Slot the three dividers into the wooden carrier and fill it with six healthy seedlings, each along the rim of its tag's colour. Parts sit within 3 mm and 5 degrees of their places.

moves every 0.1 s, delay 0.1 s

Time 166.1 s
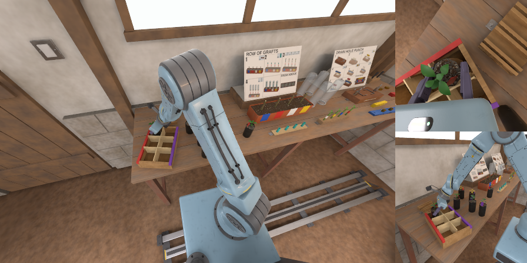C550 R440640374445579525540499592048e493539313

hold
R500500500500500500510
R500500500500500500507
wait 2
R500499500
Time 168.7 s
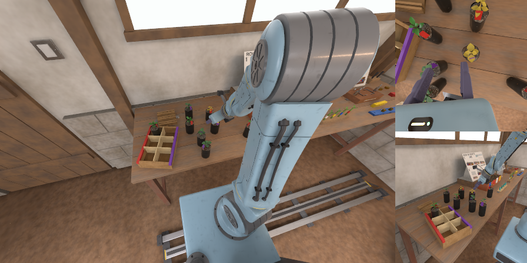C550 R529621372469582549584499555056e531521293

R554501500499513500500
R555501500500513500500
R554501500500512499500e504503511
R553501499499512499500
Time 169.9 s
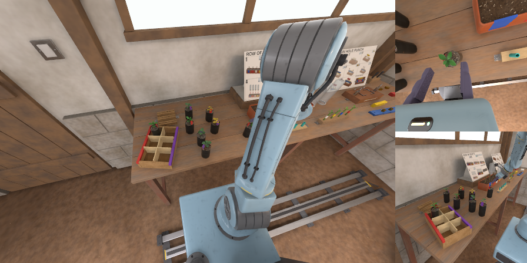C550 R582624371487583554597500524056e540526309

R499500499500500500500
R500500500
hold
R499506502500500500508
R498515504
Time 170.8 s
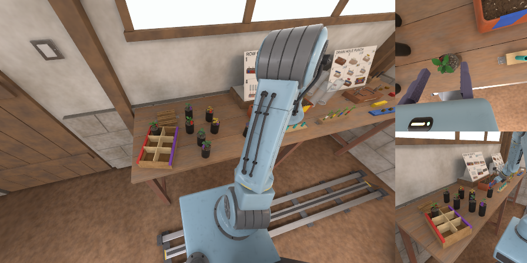C550 R581635374487583554597500524064e542532321

R496520504
R495514502
R495508501
R497503500
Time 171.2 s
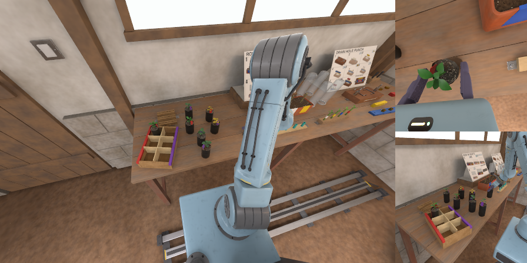C550 R579643376487583554597500524064e542536326

hold
hold
R500500500500500500473
hold
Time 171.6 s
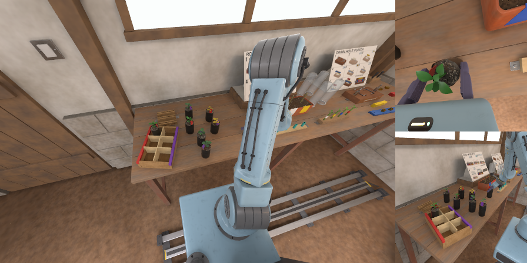C550 R578644376487583554597500524064e542536326

hold
hold
hold
hold
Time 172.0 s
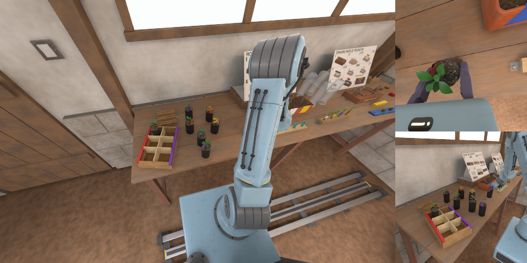C550 R578644376486583554597500524050e542536326

R500498500
R500487500
R499474500
R493463499500498500500
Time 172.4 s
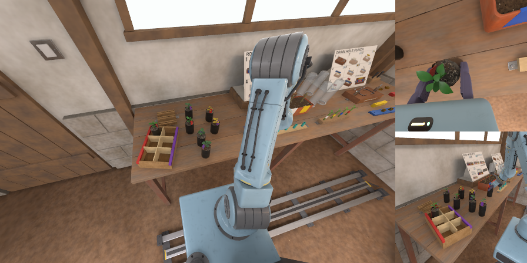C550 R578640376487583554597500524050e542535324

R485456499500496500500
R474457497500494500500
R465463496500492500500
R458469495500491500500
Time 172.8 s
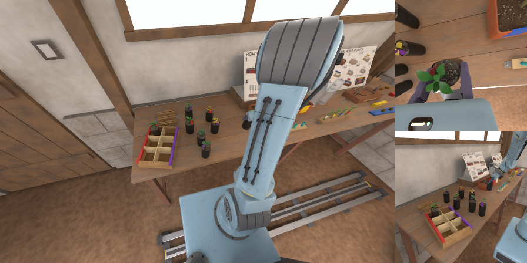C550 R567620375482583553595500532050e536524302

R453474493500490500500
R449480493500489500500
R449486493500489501500
R448489493500489501500
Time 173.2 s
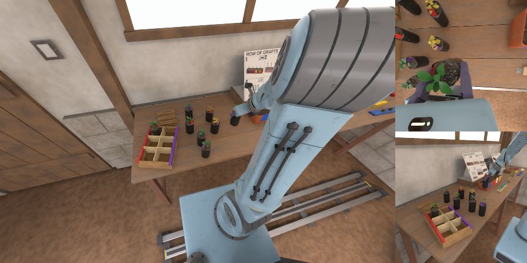C550 R546611371474583550588499547050e536520285

R447491492500489500500
R447494492500489500500
R447495492500489500500
R446497492500489501500
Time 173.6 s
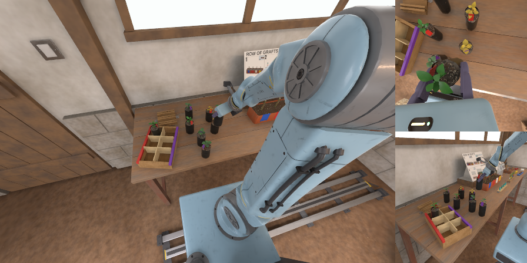C550 R522608368467583545579499561050e537519279

R447498491500489501500
R447499491500489500500
R448500492500490500500
R447500492500490500500
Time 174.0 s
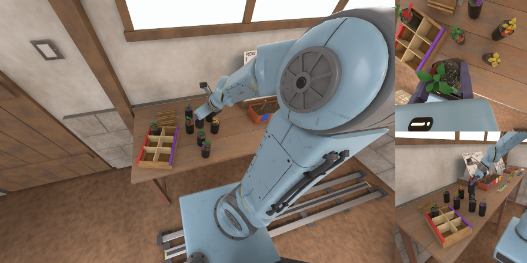C550 R501607365461583540570499572050e535519279

R447501492500489500500
R447501492501489501500
R448502492500489501500
R448502491500489500500
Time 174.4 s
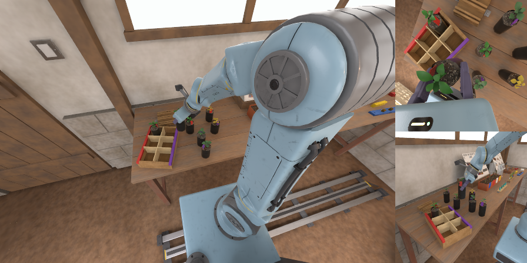C550 R475608361454583532556499583050e526520284

R448503492500489500500
R448504492500490501500
R451506493500492501500
R457507493500495500500
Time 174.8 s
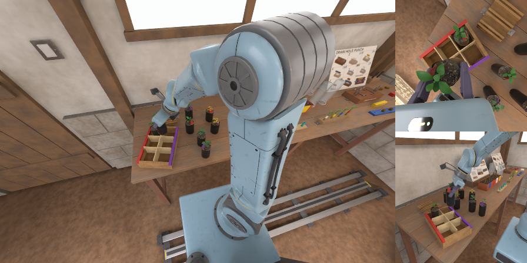C550 R452610357449583525543499590050e516523290

R465509495500497500500
R476510497
R485511498e485505504
R493506499
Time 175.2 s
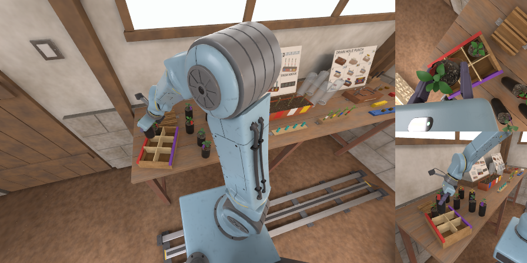C550 R440615355449583524540499591050e507525292

R498503499
R501500500
hold
R500501500
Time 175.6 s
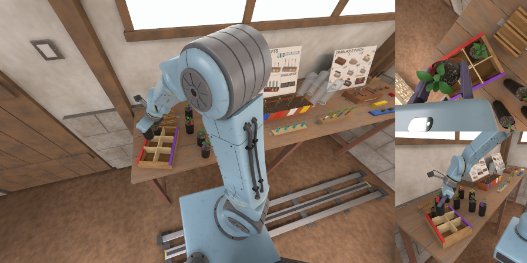C550 R439616355449583524540499591050e507526293

R501512502
R501524503
R500533502
R500538500
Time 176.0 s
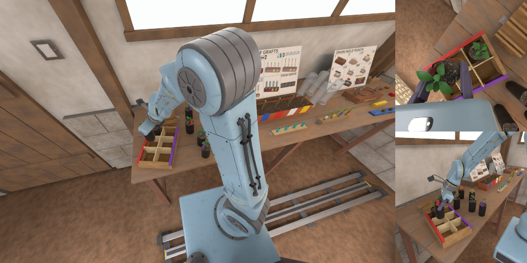C550 R439625356449583524540499591050e504528299

R500534501
R500528500
R500520499
R501514500e502507516
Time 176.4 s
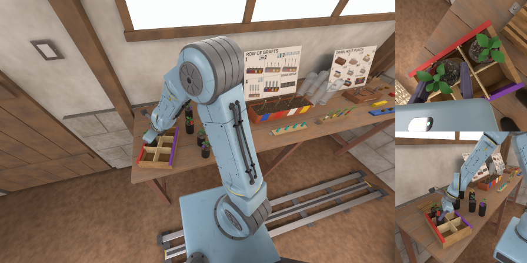C550 R439638356449583524541498591050e504533311

R501508500e500504508
Re500502503
hold
hold
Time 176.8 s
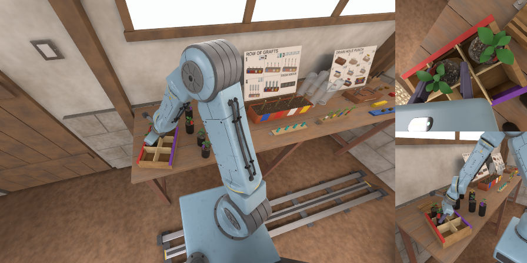C550 R439640357449583524540499592050e504534314

R500500500500500500510
R500500500500500500506
hold
hold
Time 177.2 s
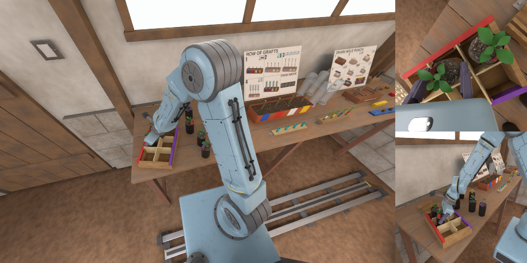C550 R439640357449583524540499592056e504534314

hold
R500498501
R501496502
R504491501
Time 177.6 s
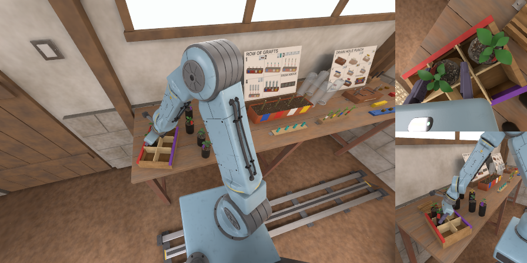C550 R439639357449583524540499591056e505534314

R506485499
R508481497
R512473497
R519468500
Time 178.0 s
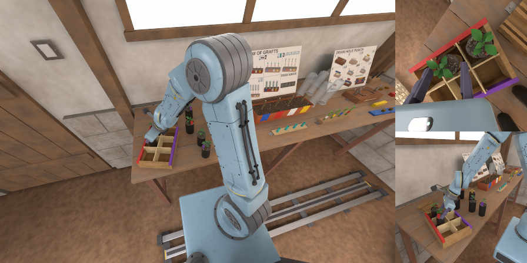C550 R442632356449583524540499592056e507531308

R529476508500503500500
R538490519500505500500
R543498525500506500500
R542499524500507500500
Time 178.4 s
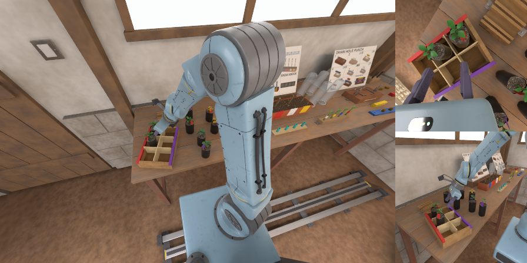C550 R459624363450582527546499589056e515525300

R543499525500508500500
R543500525500508500500
R542500524500508501500
R540500523500508501500
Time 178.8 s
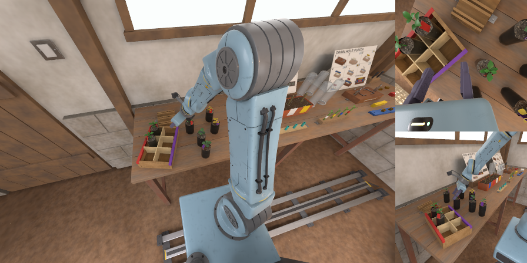C550 R475624373453582532555499584056e520525302

R536501521499506500500
R529501517500504499500
R523500514500503500500
R518500510
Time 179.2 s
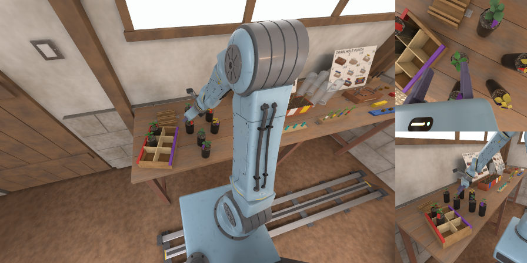C550 R490624381456582536562499579056e524526305

R510500506
hold
hold
hold
R498511502500500499508
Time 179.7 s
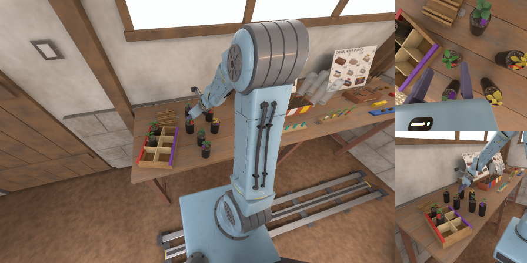C550 R494624383456582535562500578056e525526307

R496521504
R494529506
R494530505500501499500
R494529503
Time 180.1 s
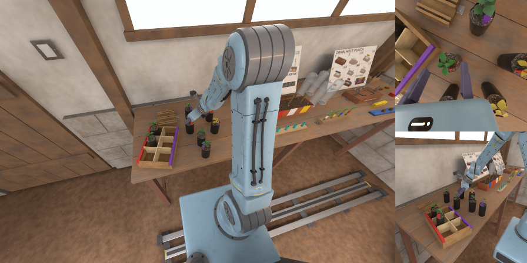C550 R492631385456583535562499578064e524529314

R494523501
R495517499
R495511498
R497506498
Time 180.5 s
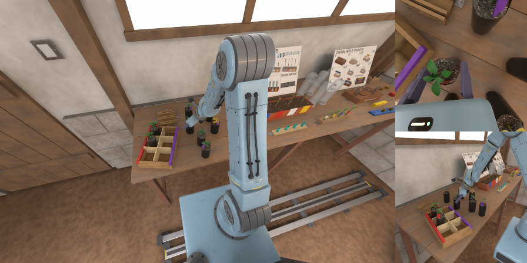C550 R489643386457583536563499578064e522534322

hold
hold
hold
R500499500500500500473
hold
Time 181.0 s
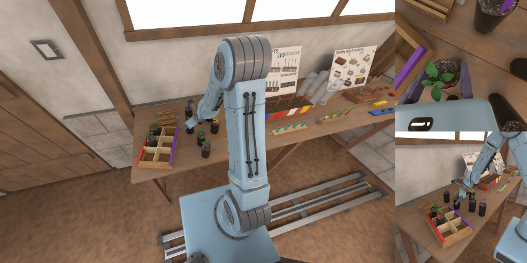C550 R489644385457583536563499578064e521535323

hold
hold
hold
hold
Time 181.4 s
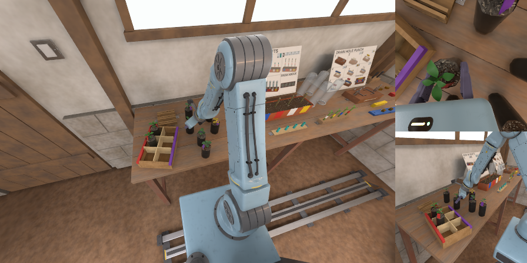C550 R489644385457583536563499578047e521535323

R500494501
R499482501
R498468499500498500500
R496457496500496500500
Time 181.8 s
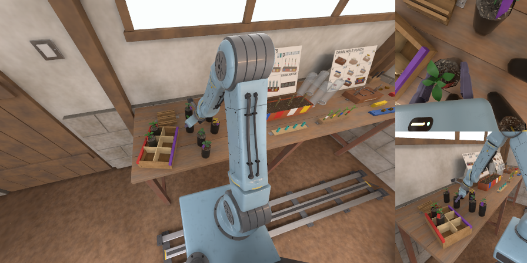C550 R489640385457583536563499578047e522533320

R491451492500494500500
R486451488500492500500
R479455482500491500500
R472463476500490500500
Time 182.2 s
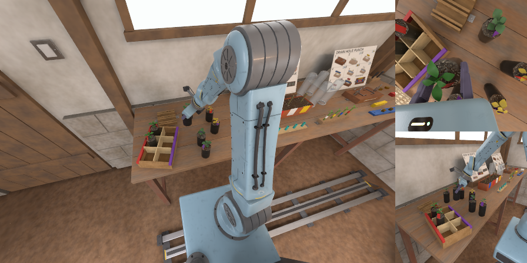C550 R484617381454583531554499584047e523525301

R466471470500490500500
R464480467500490500500
R461488465500490500500
R460494464500490500500
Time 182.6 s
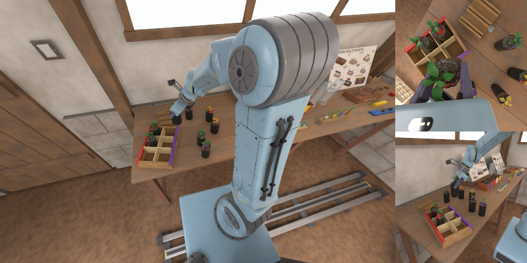C550 R471607369450583525542498591047e523522293

R460498464499490500500
R461499464499490501500
R461501465500490501500
R462504465500490500500
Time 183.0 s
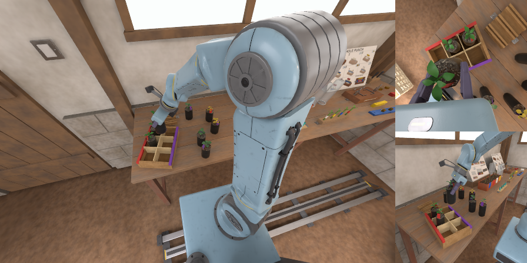C550 R451605351447583516526499596047e520521288

R467510469500492500500
R475518476500495500500
R484521484500497500500
R492521492
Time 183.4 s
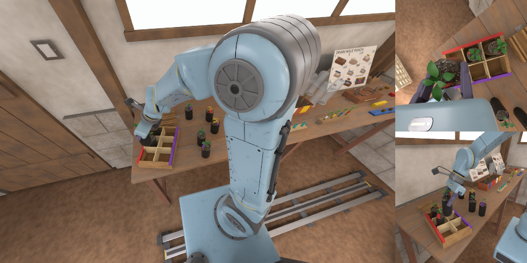C550 R438611339446583510516498599047e514523290

R497515497
hold
R501501500
hold
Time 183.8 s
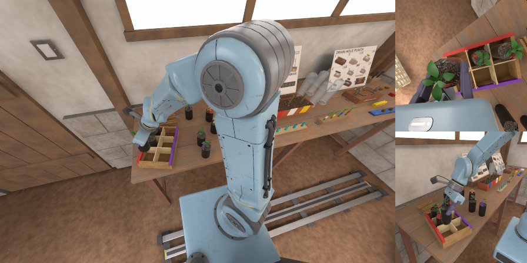C550 R436616338445583510516498599047e513524292

hold
R500511500
R500525500
R500534501500499501500
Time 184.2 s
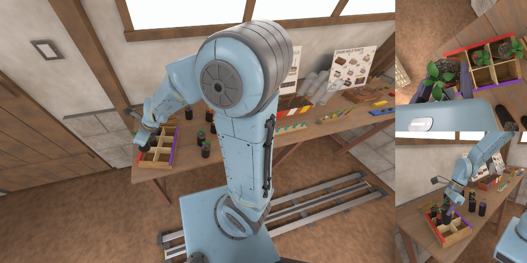C550 R436620338445583510516498599047e511525295

R500537500
R500533501
R500527500e498513531
R501520500e498511523
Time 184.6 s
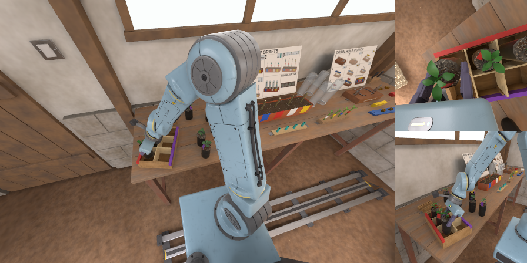C550 R436635338445583510515498599047e509531310

R501514499e499508516
R501508499e500505509
Re500502503
hold
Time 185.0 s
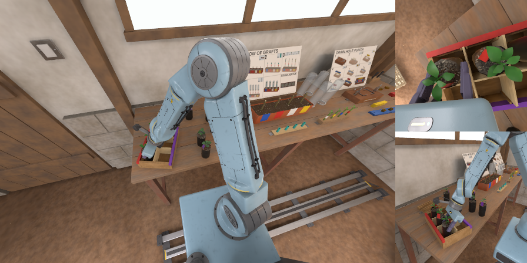C550 R436641338445583510515498599047e508533314

hold
R500500500500500500510
R500500500500500500509
hold
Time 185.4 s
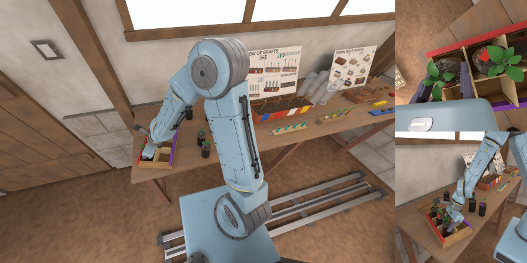C550 R436641338445583510515498599055e508533314

hold
R500499501
R500498502
R501495503e507499502
